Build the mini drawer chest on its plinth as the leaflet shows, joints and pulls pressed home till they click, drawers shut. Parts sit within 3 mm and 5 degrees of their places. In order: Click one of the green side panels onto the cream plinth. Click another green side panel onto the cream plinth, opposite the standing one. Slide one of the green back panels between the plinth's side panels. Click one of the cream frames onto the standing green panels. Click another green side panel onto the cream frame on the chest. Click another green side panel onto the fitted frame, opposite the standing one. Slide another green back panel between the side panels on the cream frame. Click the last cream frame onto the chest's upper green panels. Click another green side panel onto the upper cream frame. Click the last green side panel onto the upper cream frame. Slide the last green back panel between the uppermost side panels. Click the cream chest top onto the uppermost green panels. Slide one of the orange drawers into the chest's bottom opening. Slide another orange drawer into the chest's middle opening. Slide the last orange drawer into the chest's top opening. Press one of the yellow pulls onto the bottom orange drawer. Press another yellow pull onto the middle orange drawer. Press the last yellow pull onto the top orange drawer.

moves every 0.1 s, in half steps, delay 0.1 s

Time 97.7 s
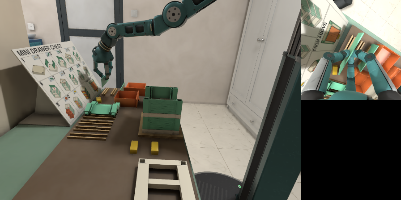C521 R444560472501597524600500498000t500489652i505503651m494503651e523486440

hold
R511500485507482488500
R520500470513462473500
R526496459520442461500
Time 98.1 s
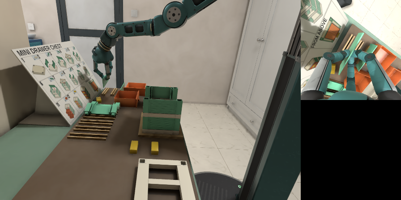C521 R446559470504596527600493507000t500489652i505503651m494503651e523486439

R529492457524426454500
R527492458525414452500
R520492461523408456500
R513494469520406461500
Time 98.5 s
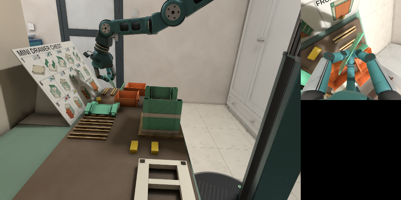C521 R451558461513586549574459553000t500489652i505503651m494503651e520485433

R508498474517406466500
R500500477514402471500
R496504475512400475500
R495508472512400479500
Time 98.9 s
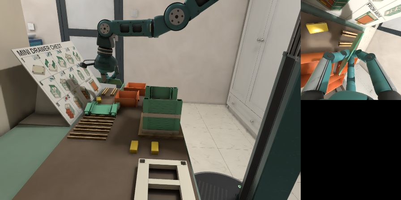C521 R452557456492578562513440579000t500489652i505503651m494503651e522489428

R496508467513398482500
R497506461511398485500
R498502455507398488500
R503498446508398491500
